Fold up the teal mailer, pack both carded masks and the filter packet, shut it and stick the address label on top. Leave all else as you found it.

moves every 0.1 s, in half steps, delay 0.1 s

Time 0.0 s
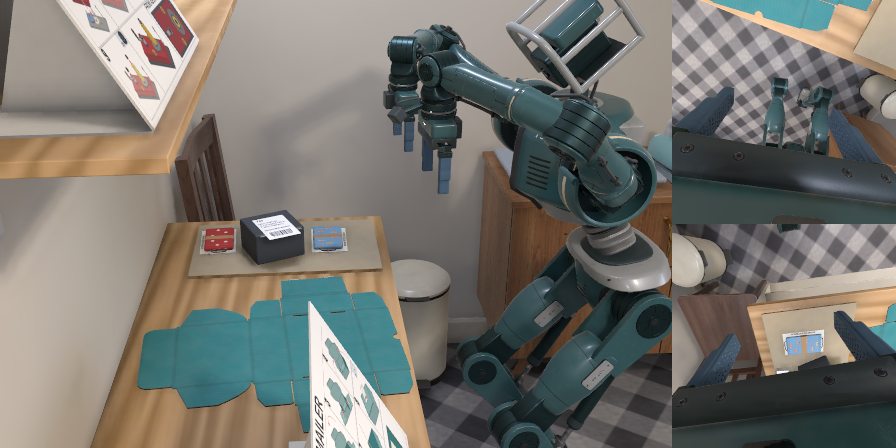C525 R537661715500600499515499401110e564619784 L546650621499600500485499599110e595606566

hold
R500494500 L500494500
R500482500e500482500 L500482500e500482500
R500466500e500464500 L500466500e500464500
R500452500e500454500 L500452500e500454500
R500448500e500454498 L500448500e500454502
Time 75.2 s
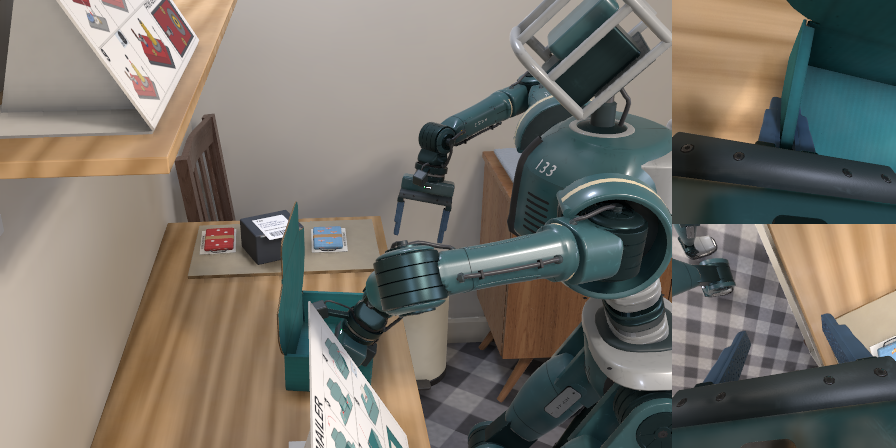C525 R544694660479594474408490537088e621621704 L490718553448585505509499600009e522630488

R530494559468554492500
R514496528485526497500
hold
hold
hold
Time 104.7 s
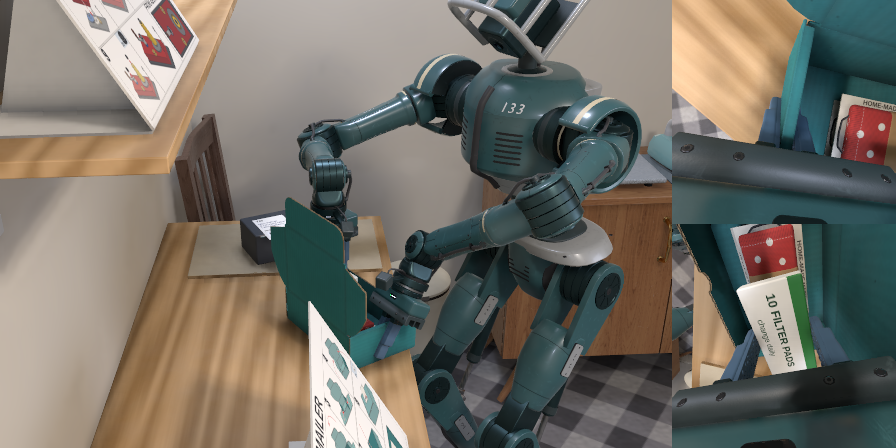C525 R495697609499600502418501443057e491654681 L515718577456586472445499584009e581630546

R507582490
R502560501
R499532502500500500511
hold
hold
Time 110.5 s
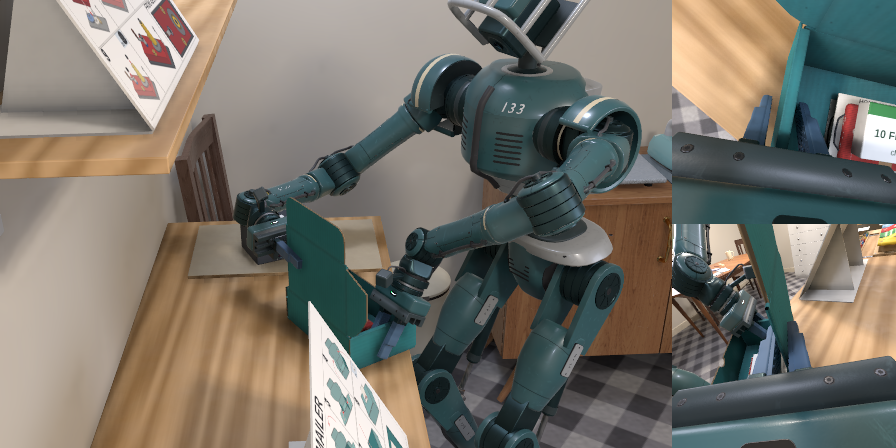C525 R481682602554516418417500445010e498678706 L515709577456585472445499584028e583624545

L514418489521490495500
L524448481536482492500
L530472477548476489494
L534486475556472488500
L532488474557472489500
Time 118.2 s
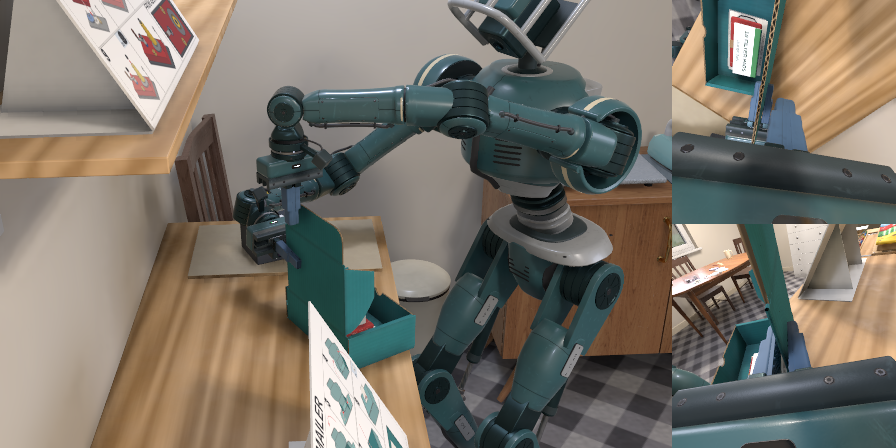C525 R481682602554517418416500445010e498678706 L477658594500600500417499445000e552604590

hold
L498498499
hold
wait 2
L520498513501502498500
L540496523501504498515
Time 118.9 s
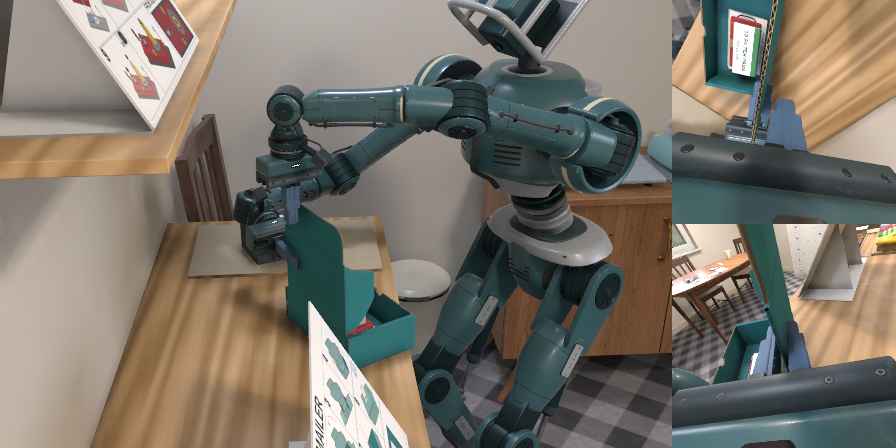C525 R481682602554517418416500445010e498678706 L479658595500600500416500445000e553602589

L540498523
L527506517500502500526
L518512514
L514514512502500496521
L511514508
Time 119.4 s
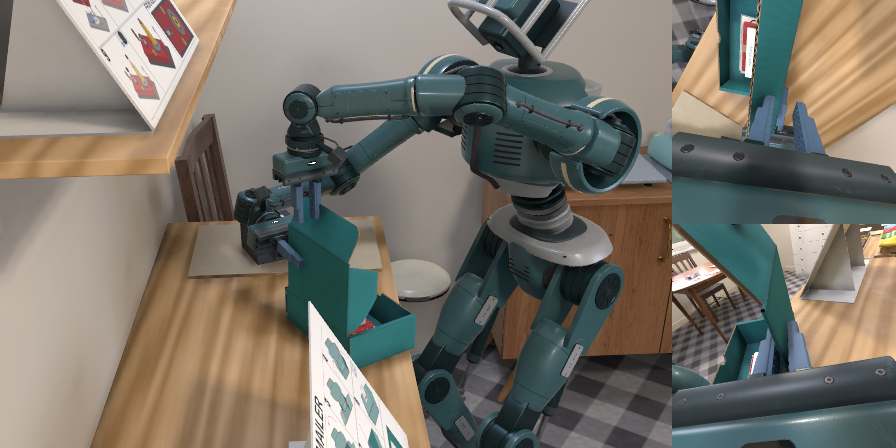C525 R482682602555517418417498444010e498678706 L485659599499600499416499447029e558596584

L508518506502502496519
L508528506
R494500499502504496510 L510540507
R494498499502504496503 L508554506501500498500
R496498500502504496516 L505560503
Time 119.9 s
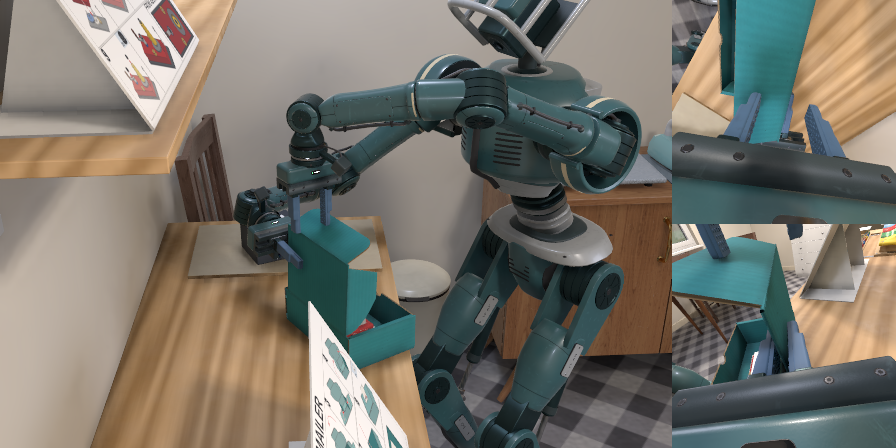C525 R481682602555517418417498444015e498678706 L487665600500600500415500447053e558598582

R497500501 L500544500
R499500506501504498521
R492500523
R481500544500502500517
R466502566
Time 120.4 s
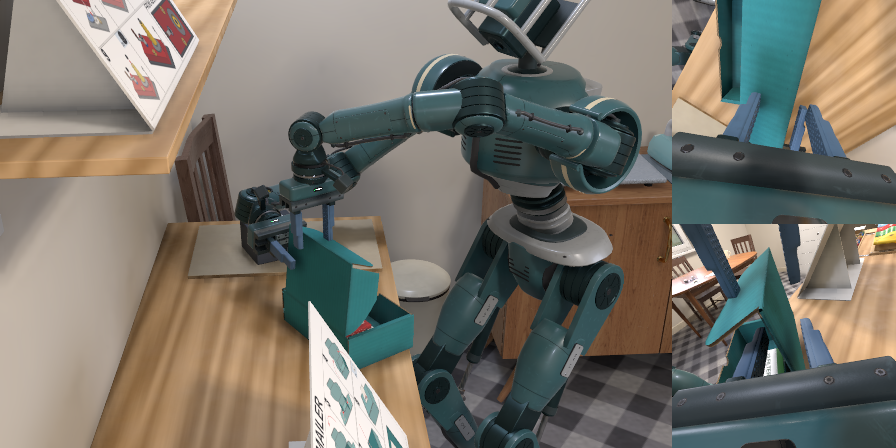C525 R480682605553517417416500447043e498678711 L487672600500600501415501447053e557600582

R458502573500500500492
R455508551504498502500
R454516523505498503479 L501508498500500500496
R454522506507500504500 L512512506503500495500
R455526499507500504483 L525514513506500488493
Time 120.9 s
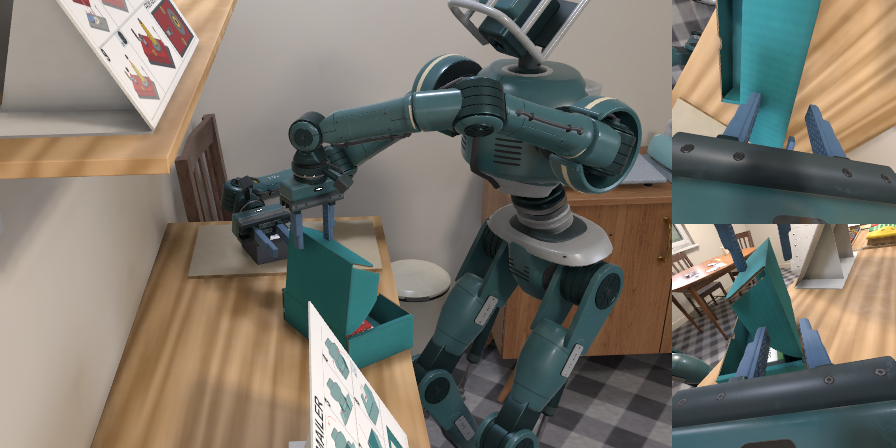C525 R469684618552520417416500446027e496674713 L488672601501600501415501447049e557601581

R465536489507500504500 L531516518508500484500
R482552475509500505489 L531516518509500487500
R500570457508500506500 L527518514502500496500
R515578445508500506495 L523518512495500506500
R533576441 L520516510490500515500
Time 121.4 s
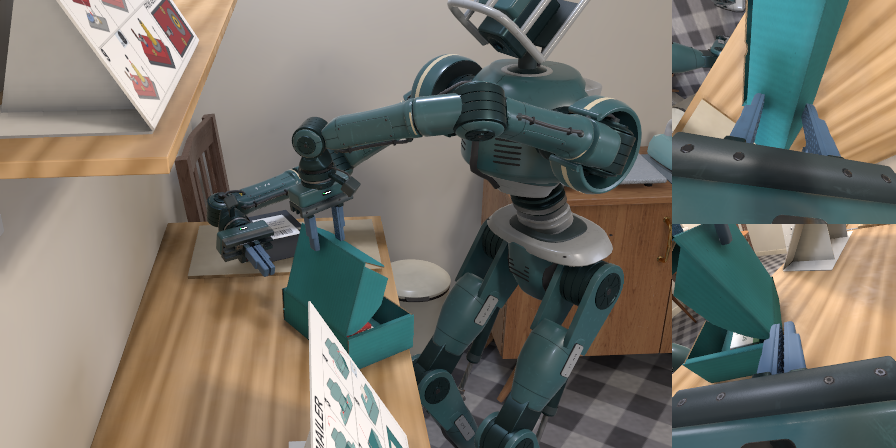C525 R464697612552527419416500446000e495673700 L495675606509599506416511447045e559600579

R547568441505500503500 L520516510487500520500
R557552455 L521520511483500525500
R557534473 L523526512482500527500
R537518490 L526536516489502517500
R515508497 L523544516496502507500
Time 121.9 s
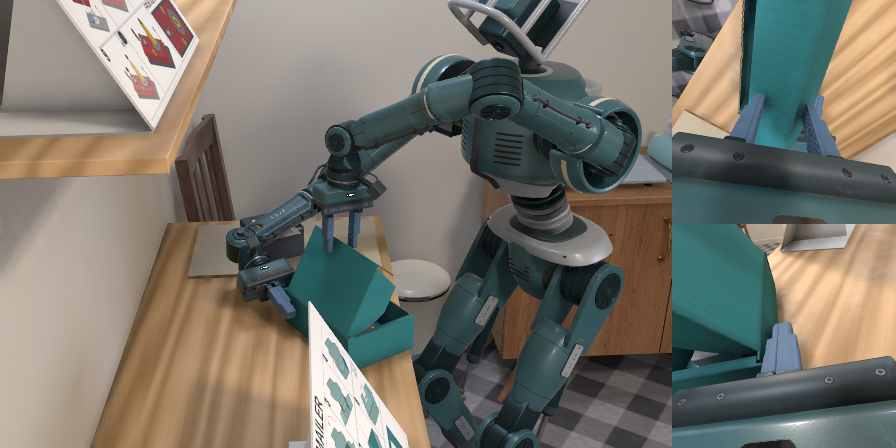C525 R476711600551531420416500446000e500679697 L501680609489599493416487447045e564590580

L517544511493500510500
L514542507485498519497
L511536506482500527500e495478545
L509534505480500530490e490486545
L505534503481500528500e484496544
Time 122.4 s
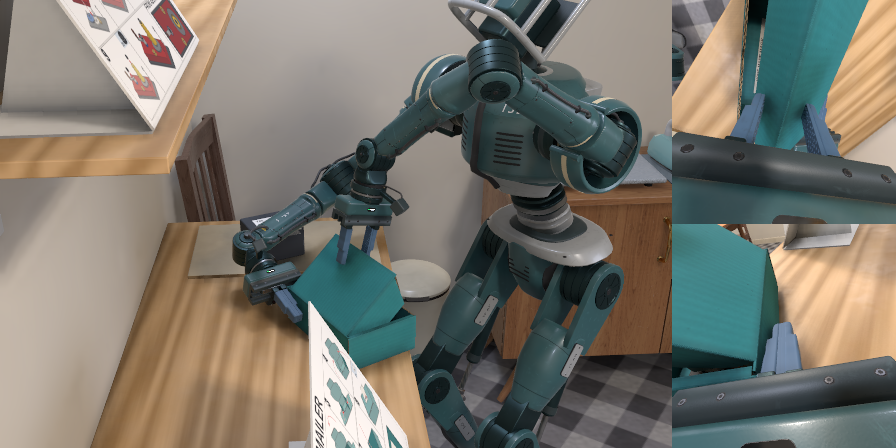C525 R477712600551531420416500446000e501680697 L506690612473595483420469449044e563586589

L503534504485500524500e481510533
L504534505495500509500e481528497
R502500501500500500500 L506536505507500490500e485544460
L504528502515498476503e491550439
L504520502517498471500e497550440
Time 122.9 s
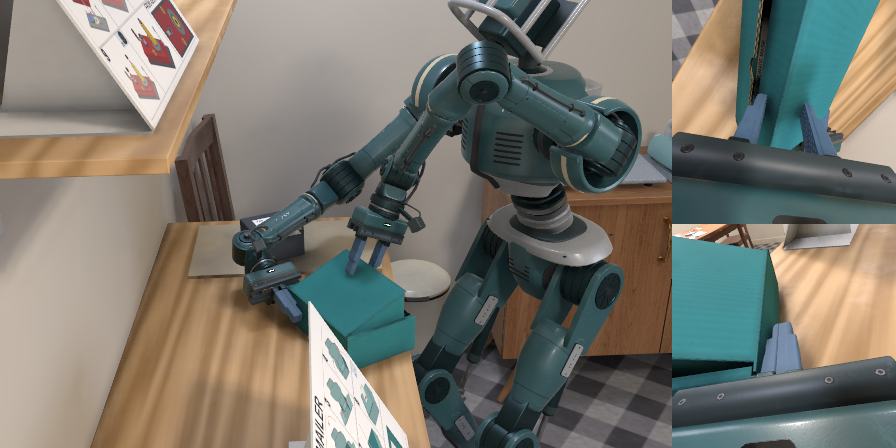C525 R477711600551531420416500446000e501679697 L510698614467592479422461451038e560592586

L502514501518500469500e500546448
L499512502521500468500e498548456
L499514502521500468500
L501518503520500470500
L502522501516500474500
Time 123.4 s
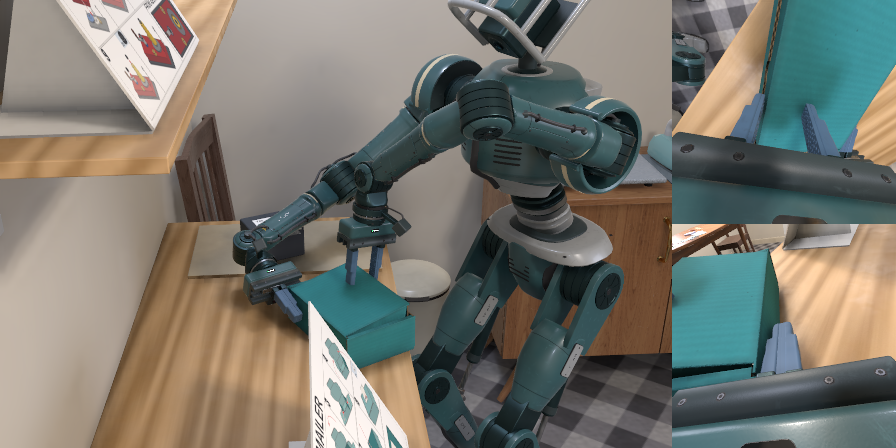C525 R477711600551531420416500446000e501680697 L510701615496600497415495447044e559605575

R500500500 L502524501512500481500
L500516500
hold
hold
R477480506 L500478500
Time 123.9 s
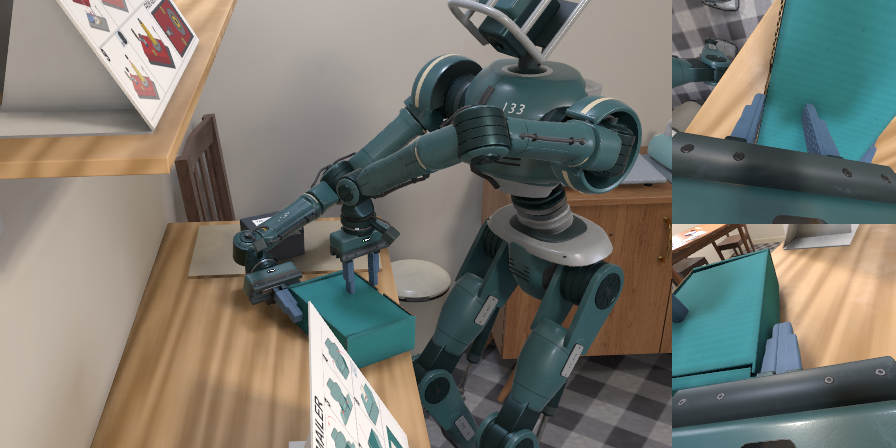C525 R477712600551531420416500446000e501680697 L510704615504600502415505447044e558610574

R460458513 L502450496502498501492
R463428515499504497500 L505440478507488508500
R481414510497510492510 L510450455512478515481
R504416497495524479507 L514466433518470523500
R520430483493536465509 L518480422522464527485e594480418
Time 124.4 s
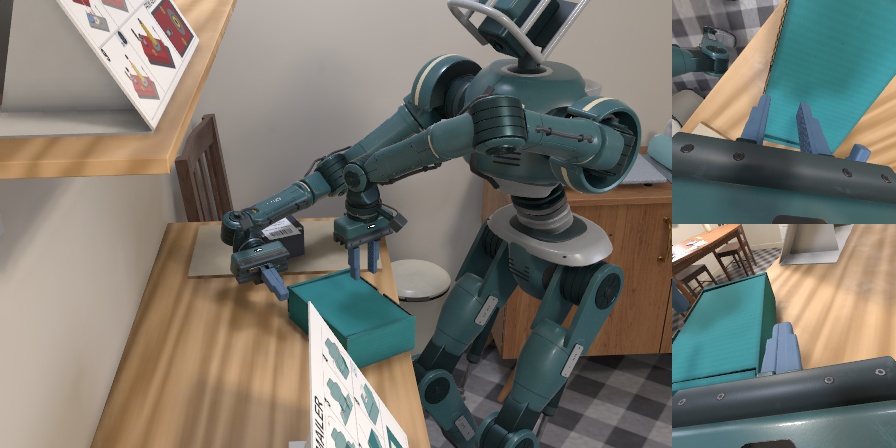C525 R471696603548528417413503451004e497677704 L512692609496600509421502438024e570602562

R524440479493544458500 L521486416523462530500e603492418
R521448482493546458507 L519486415522462532484e614522415
R515456488491544457500 L520486414523462530500e622550417
R511462492491544457504 L520486418522464527500e617552435
R504466500493544458500 L512490447513478518500
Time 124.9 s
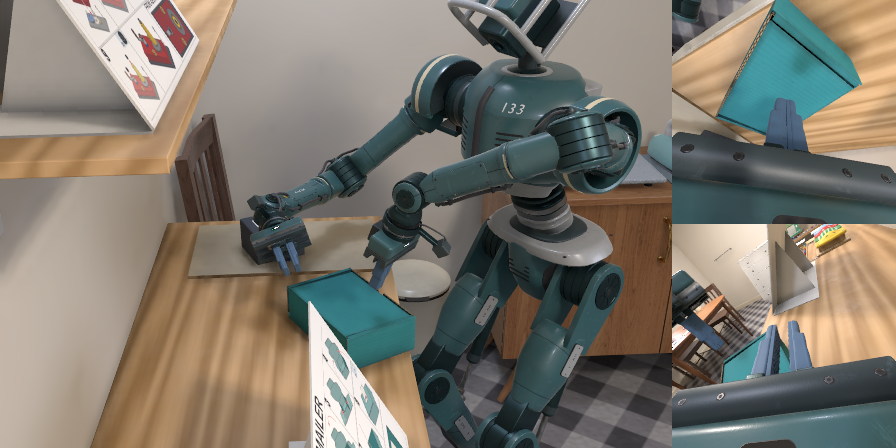C525 R475682598518509402408536486015e504684718 L517688586464590522447500415000e600608541

R503474506492542460503 L505498482503492506500
R500482509493532469500
R501492507495522479500
R502492505496516487500
R508490502496510487500e447422515
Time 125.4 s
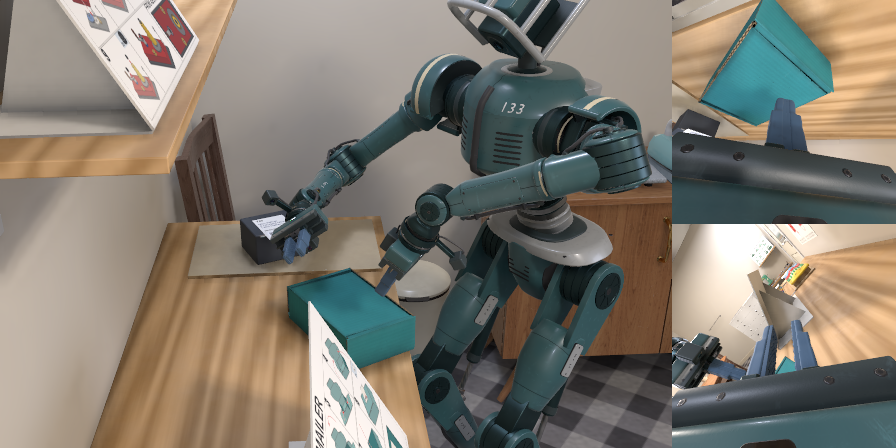C525 R476677600490502401420560509019e500676728 L518687582457587523453500412000e603609540

R501492507496512487500e445408510
R494500512498516486504
R497500519498524478500
R502500526496534469507
R504504536493542461500
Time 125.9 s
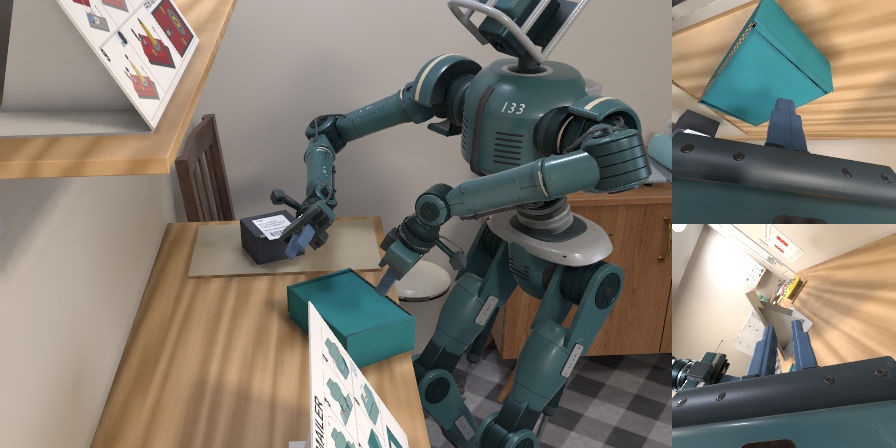C525 R477675603474501403433572519019e490658730 L518687582457588523453500412000e603609540

R506510544493544458500
R507512535496534469500
R502506517498516486500
hold
hold
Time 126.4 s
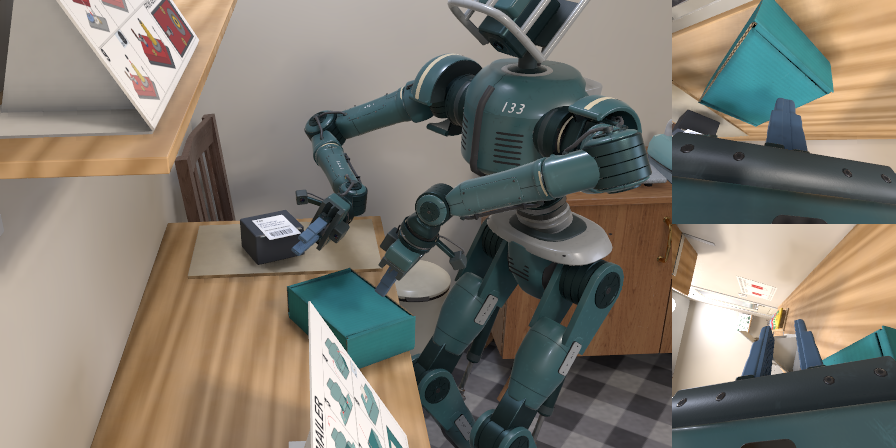C525 R478677611450507414460587530026e491660731 L518687582457588523453500412000e603609540

hold
hold
B500501498
B502505489
B506513472
B510521455
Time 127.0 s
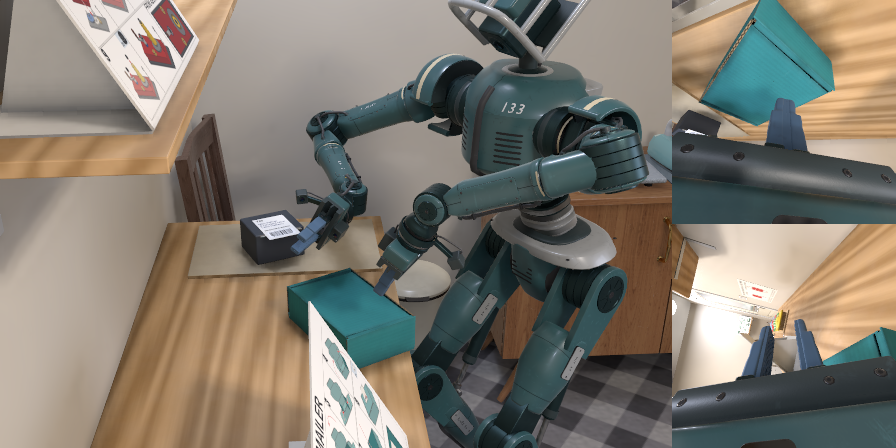C525 R476677613447507415461587531026e494660732 L516687583458588524450500413000e599609538

B512527443
B513529439
B512527443
B510522453
B507514469
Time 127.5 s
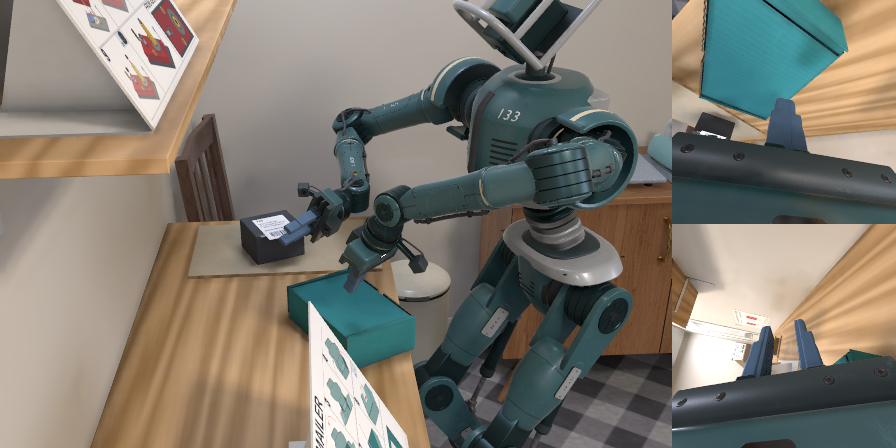C525 R469677624431507428468587539026e511660737 L502687587464588532434500425000e574609526

B503505487
hold
hold
hold
hold
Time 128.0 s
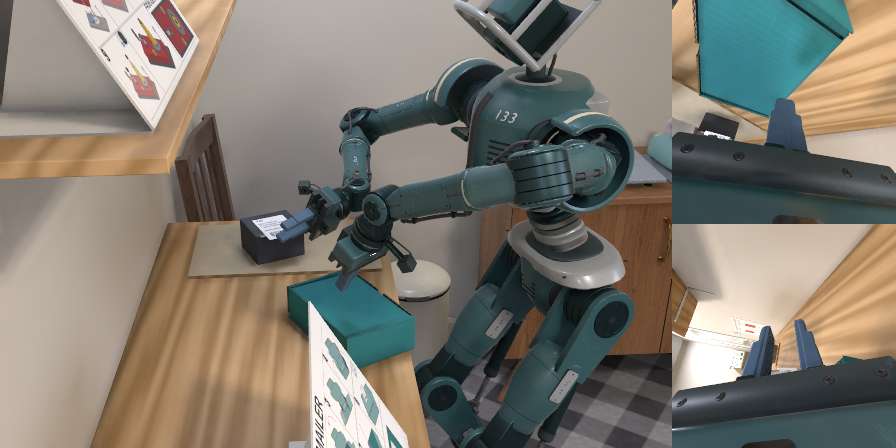C525 R468677625430507429469587539026e513660738 L500687588465588533432500427000e571609525

hold
R501502506498502498500
R501516531491518486500
R501530560483534476500
R507538579480544471500
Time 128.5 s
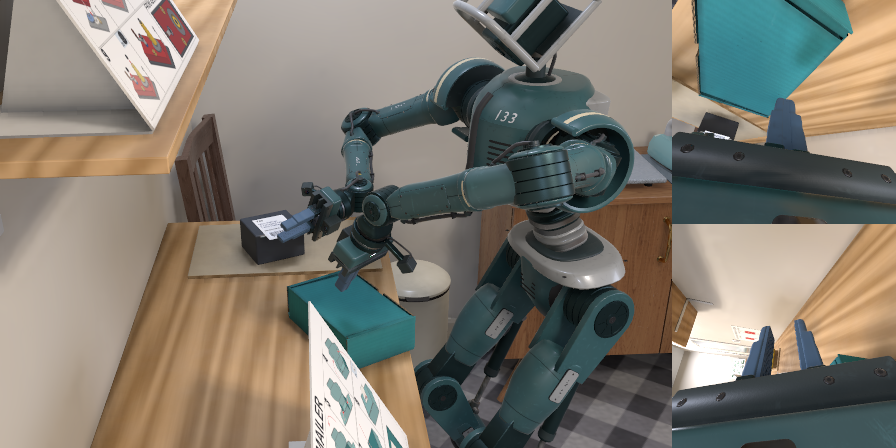C525 R469680632422509438482591537026e515662740 L500687588465588533432500427000e571609525

R512538587478546471500
R517536592477548472500e528520521
R522534595479550475500
R527532598480548479500
R533528600482548482500
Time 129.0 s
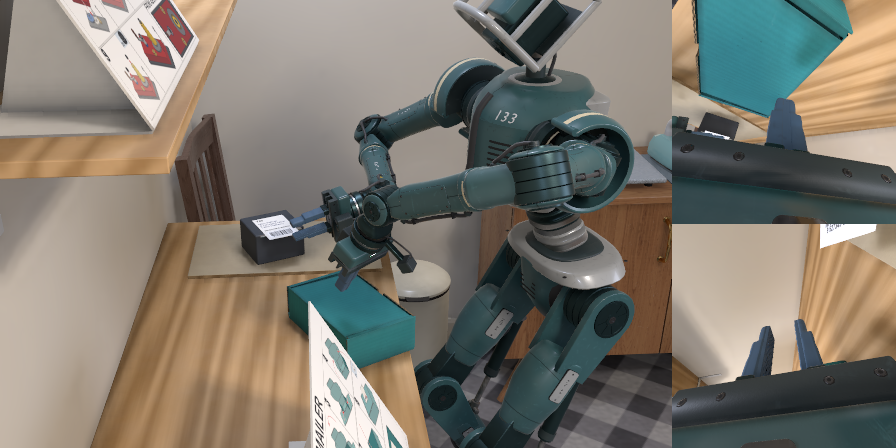C525 R474690656406521472517597518026e524668746 L500687588465588533432500427000e571609525

R538522598483548486500
R537518592486546489500
R524512559491530494500
R510504521
hold
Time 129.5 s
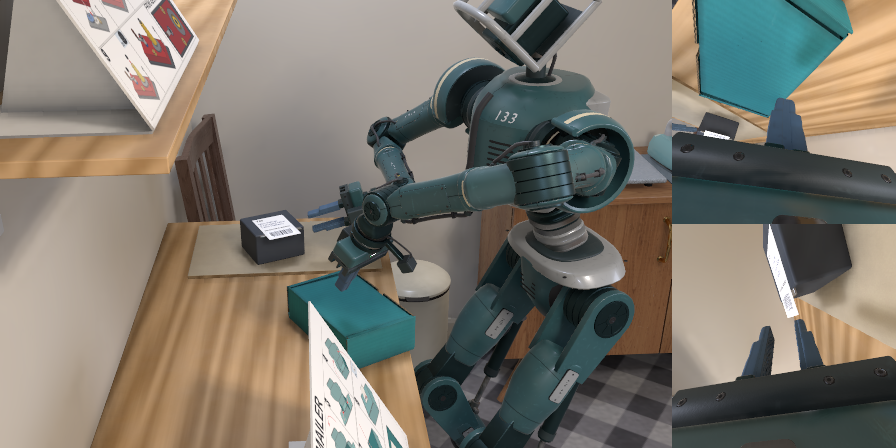C525 R482694674404527498527596500026e530671750 L500687588465588533432500427000e571609525

hold
hold
R485524503500498500500
R470546506e499492504
R464540504500498498500
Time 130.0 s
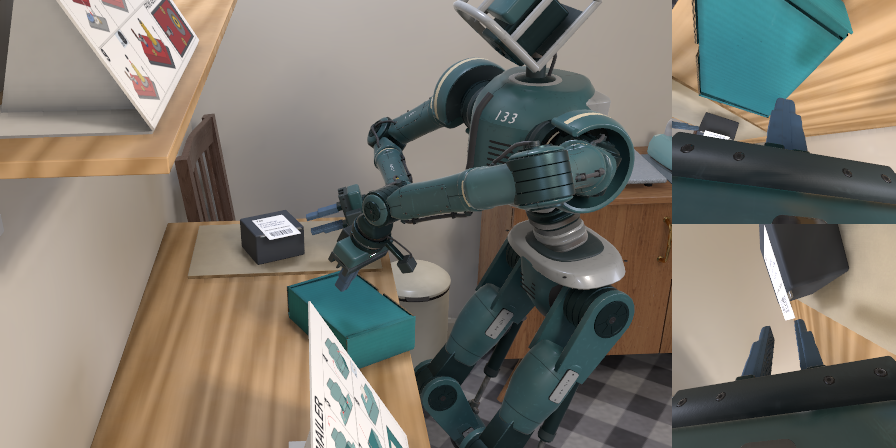C525 R479698675404527498527596501026e530670750 L500687588465588533432500427000e571609525

R465516500
R466504498
R467500499500500500487
R478496499
R492494500500498500478
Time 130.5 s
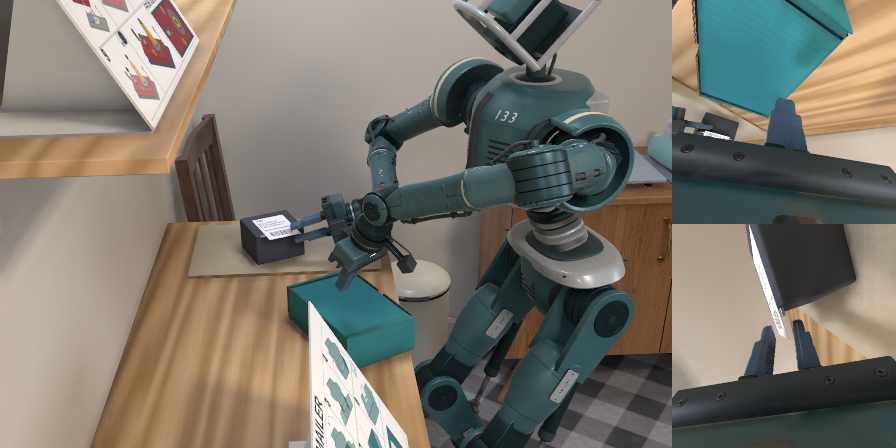C525 R470700675404528497528596501013e528669749 L500687588465588533432500427000e571609525

R500492500
R502492500500500500500
hold
hold
hold
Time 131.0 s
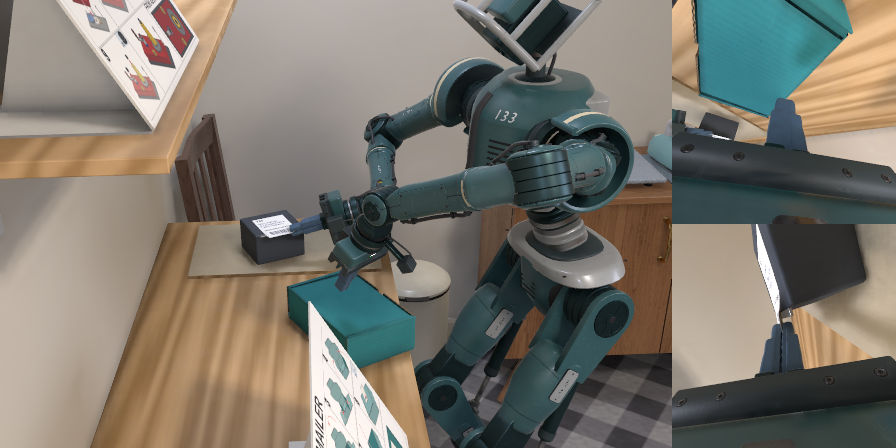C525 R470699675404528497528596501000e528668750 L500687588465588533432500427000e571609525

R504476499
R509450498
R515430489500496500500
R514428474502488498500
R508448438505468495500
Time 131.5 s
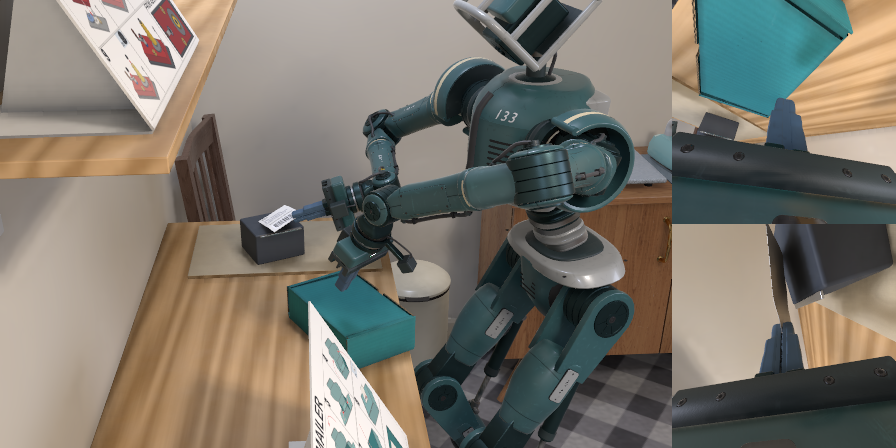C525 R473686672404528493528596503000e526665751 L500687588465588533432500427000e571609525

R503478402508448493500e475478492
R509496387508440493500
R517506387508436493500
R528508393506436493500
R537508398504434493500
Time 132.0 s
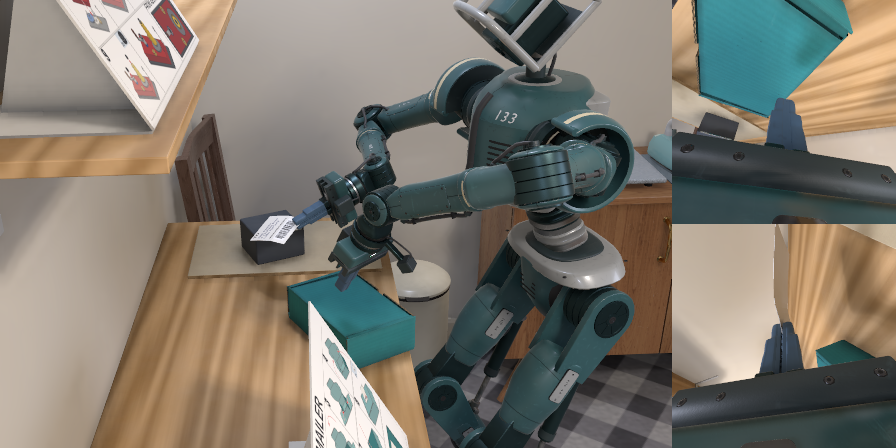C525 R476684644422536449527593524000e520661748 L500687588465588533432500427000e571609525

R547508406501434494500
R554506416497434497500
R560506425495436497500
R564504434493436496500
R567498445490436498500
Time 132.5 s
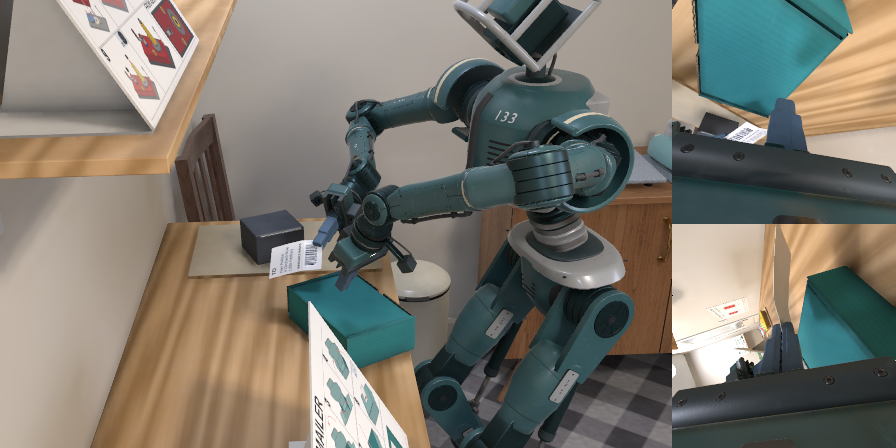C525 R490685623464536414512593534000e515655744 L500687588465588533432500427000e571609525

R569496458486436499500
R566496472482438500500
R559496484482442500500
R538498494488462499500
hold
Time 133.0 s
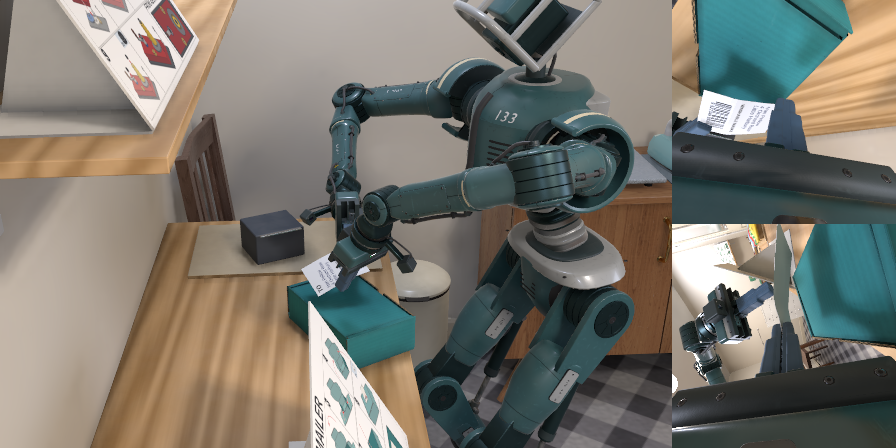C525 R505684615511523403497597523000e507643738 L500687588465588533432500427000e571609525

R504502501
hold
R500506500 L497502505
R498526502 L481516531
R497548503 L462530559
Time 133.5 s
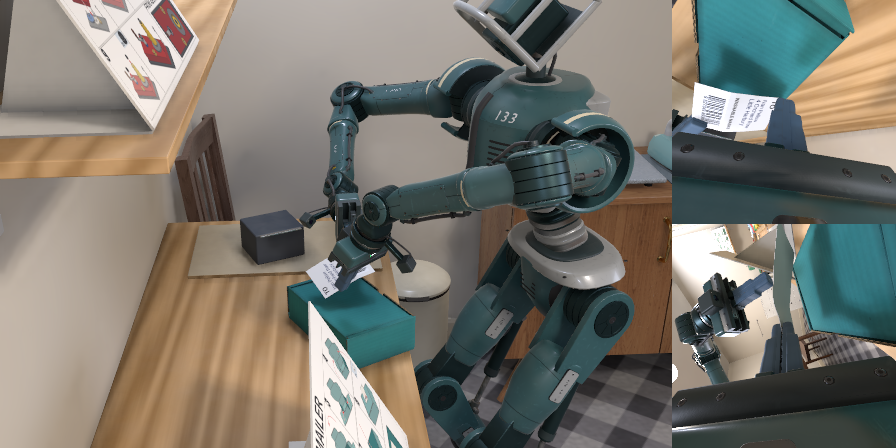C525 R505686615512523403497597522000e507645738 L499689590465588533432500427000e569610527

R499554504 L453542572
R503546505 L459546565500498502500
R507540504 L477548540
R507534504 L491546514
R505522503 L498536502
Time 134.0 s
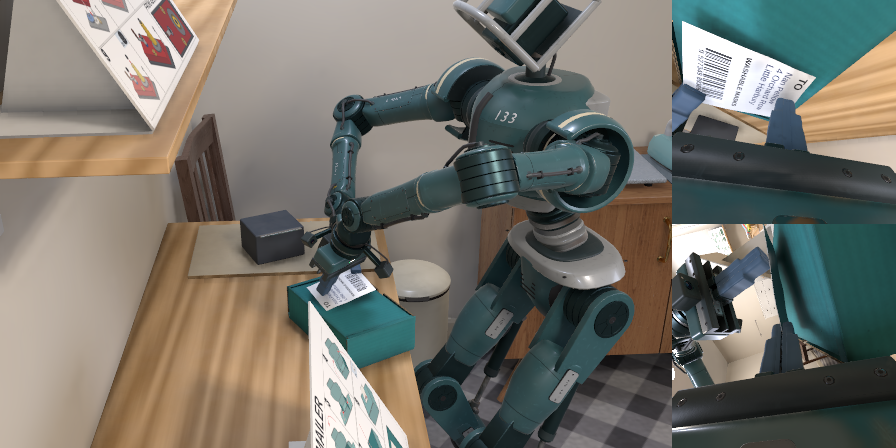C525 R506698617512523403497597522000e509653737 L491701603464588533432500426000e554615537

L500524498
L500516498
hold
hold
R502496500500498500510 L500514498
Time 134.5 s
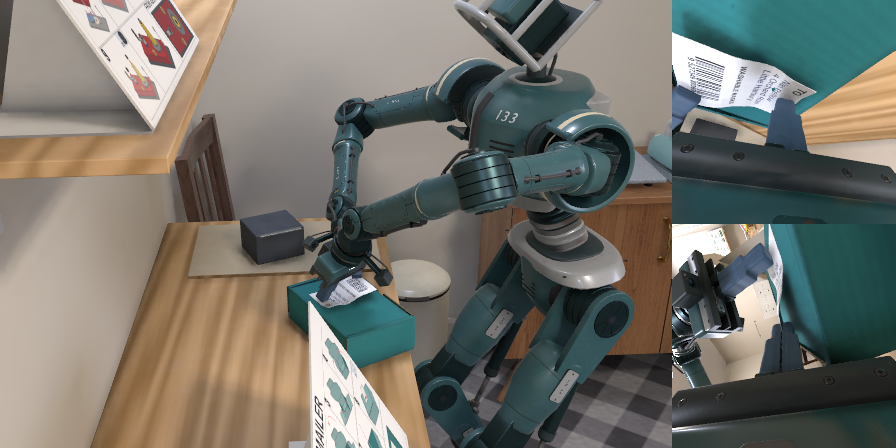C525 R506699617511523403497597523000e509654737 L491702603464587533432500426000e553616537

R502492500500498500521
R500490500 L500512498
R499490504
R495494521
R493498539
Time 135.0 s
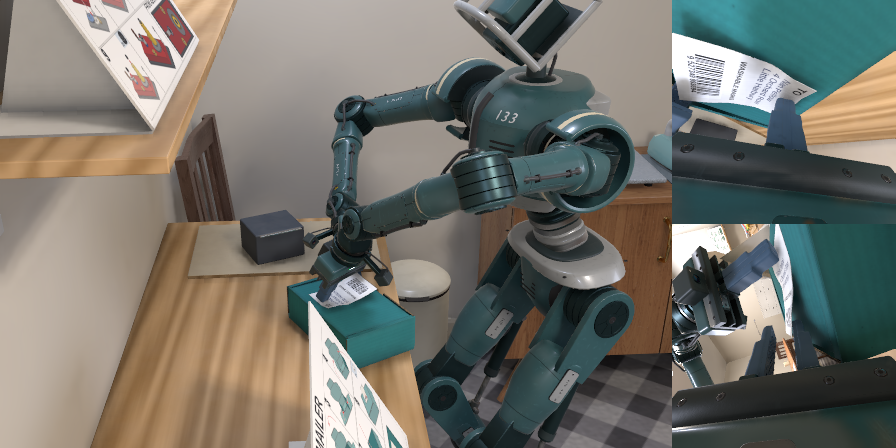C525 R506697618512523403497597523021e510652738 L491702603464587533433500426000e553616537

R493494552
R492484554500500500503 L500510498
R492470556 L502500498
R491456557 L508488502
R491450557 L529482517
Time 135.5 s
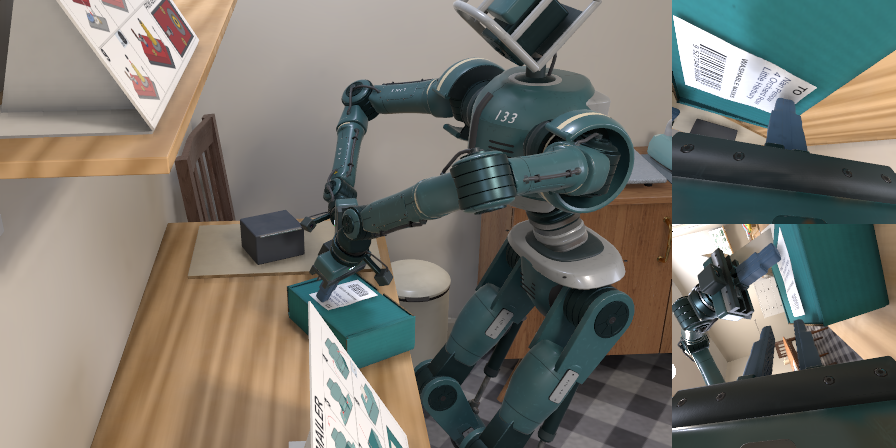C525 R504691633511523403497597523024e516643750 L491701603464587533433500426000e554615537

R495452552 L547486529
R497470532 L540510523
L520528511
L507526504
hold
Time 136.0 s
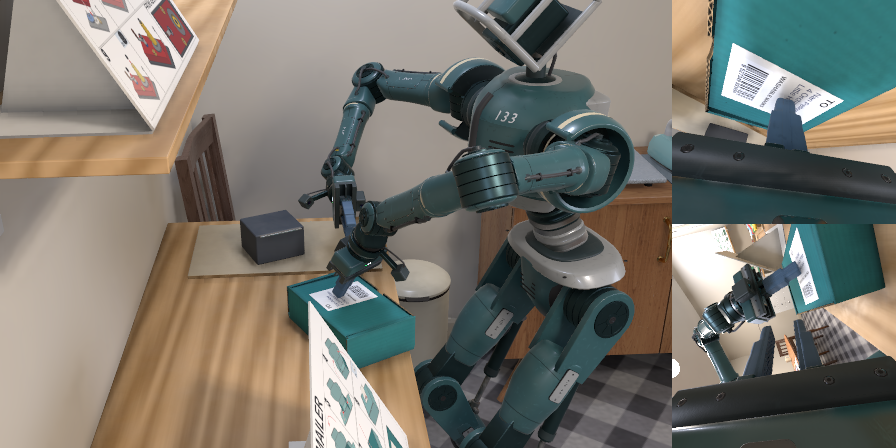C525 R504684640512523403497597523024e520637756 L498702608463587533433499426000e554615537

L504498501
L509486504
L529480519
L547488529
R500500502 L539510525
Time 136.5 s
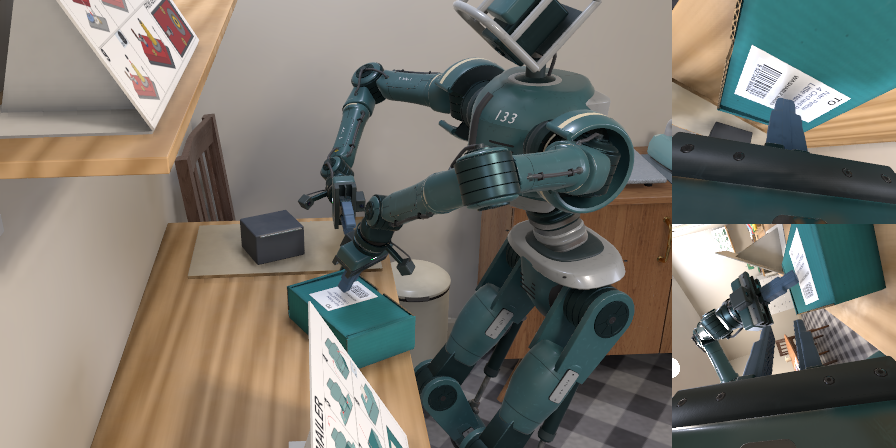C525 R504684640512523403497597523024e520637756 L504700611464588533432500426000e555614536

L520528513
L505524503e493514503
L500510500e495502505
hold
hold
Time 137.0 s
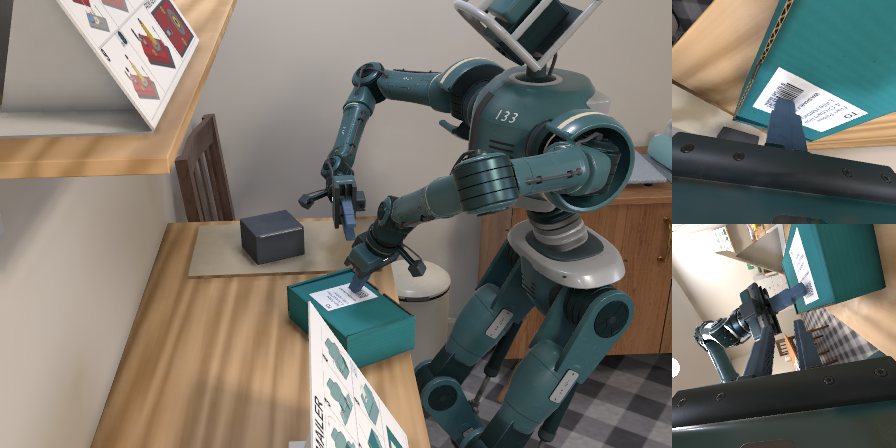C525 R504684640512523403497597523024e520637756 L507702613464587533433500426000e554616536

hold
hold
L503476495
L507444485500500498511
L516432465e552448470
L527446444500500500521e570468454
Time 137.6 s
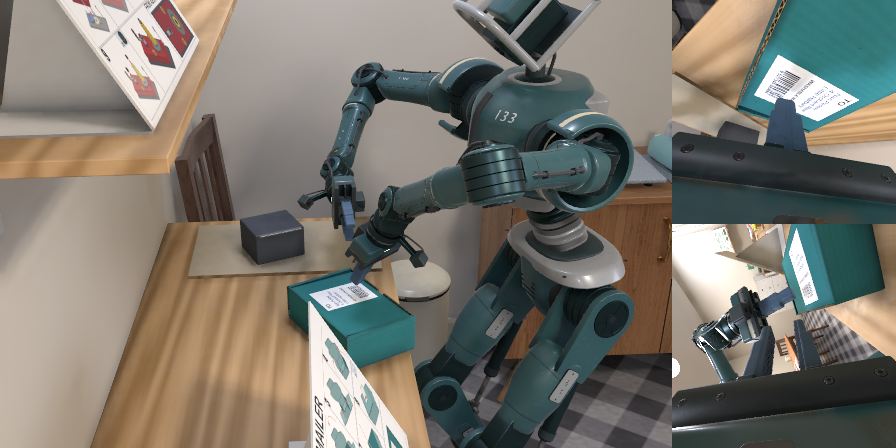C525 R504684640512523403497597523024e520637756 L509694609464587533433500426007e560610533

L531454433
L532456431500500500513e587496448
L531458433e588504454
L530460439
L519474461500502498500
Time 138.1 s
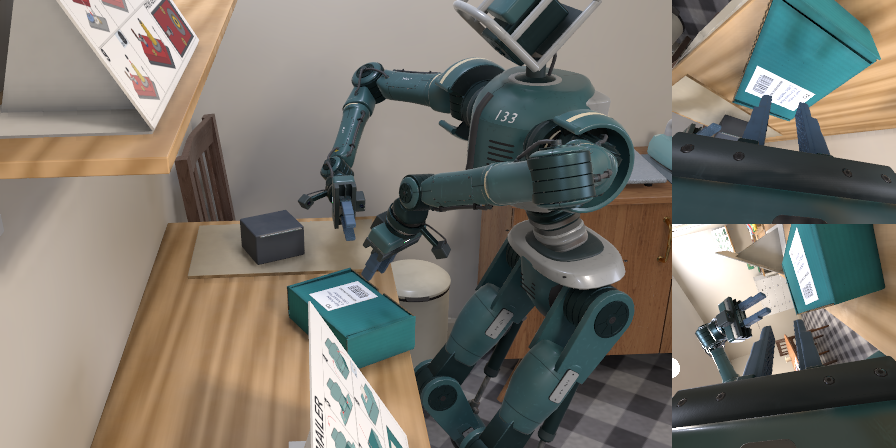C525 R504684640512523403497597523024e520637756 L517682592463587533433500426029e582609520

hold
hold
hold
hold
hold
L502502500
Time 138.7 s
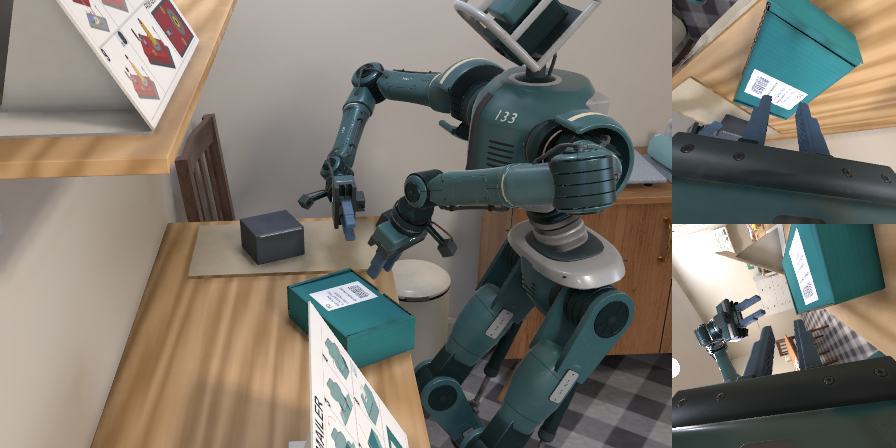C525 R504684640512523403497597523024e520637756 L517681590464587533432500427029e585609519

hold
hold
hold
hold
hold
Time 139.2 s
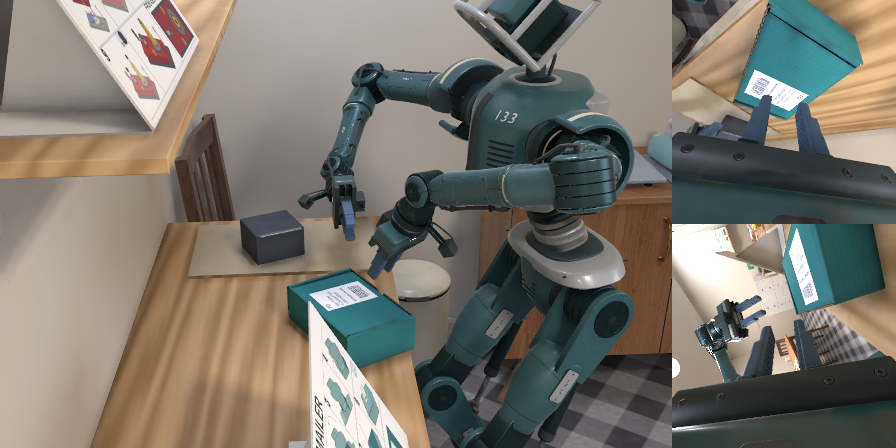C525 R504684640512523403497597523024e520637756 L518681590464587533432500427029e585609519

hold
hold
hold
hold
